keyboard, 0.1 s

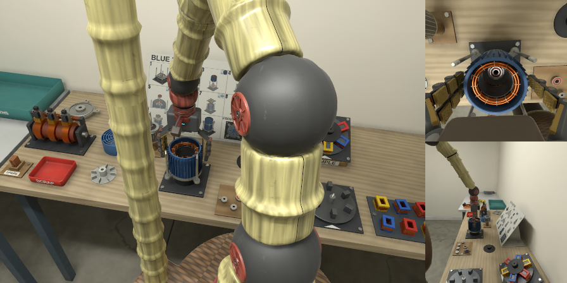R -59 705 727, 0 100 1, 99 0 -17, 124. Base. Camera 1614, 3 66 75, 100 -4 0

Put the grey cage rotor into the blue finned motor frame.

> r8
